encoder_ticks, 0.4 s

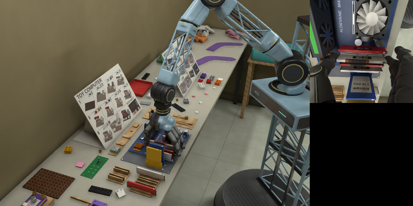R joints 29 48 32 112 -45 34 -106, 664 -40 45, -1 0 -100, -76 65 1, 126, tips 0 -74 177, 30 95 177, 0 75 179, -30 95 176. Torso joints 516. Camera 1098 1171 1015, -27 -82 -50, -95 30 1
2377,2595,2412,3320,1535,2433,843,126,0,-74,177,30,95,177,0,75,179,-30,95,176,516

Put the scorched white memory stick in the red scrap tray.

2388,2577,2428,3323,1550,2449,832,112,0,-60,179,30,93,177,0,46,181,-30,93,177,516
